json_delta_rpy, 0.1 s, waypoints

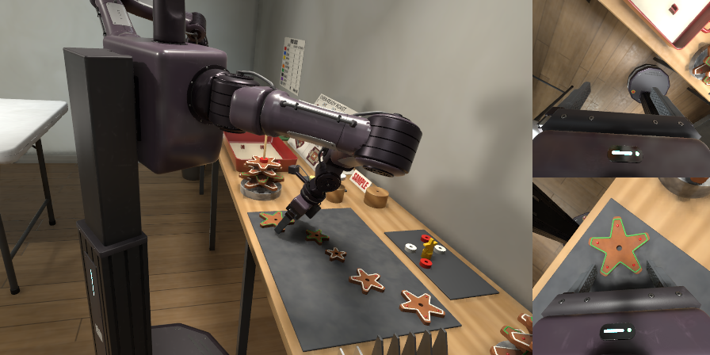R 331 -190 22, -11 46 -88, 97 23 0, 91. L 384 402 255, 0 0 -100, 5 -100 0, 110. Base. Camera -368 -758 555, 66 64 -40, 72 -68 10

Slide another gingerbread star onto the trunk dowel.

{"right": {"position": {"x": -0.1, "y": -0.2, "z": 0.1}, "grip": 0.78}, "left": {"position": {"x": -0.4, "y": 0.2, "z": 0.0}}, "base": {"forward": -0.1, "left": -0.2, "turn_left": 0.0}}
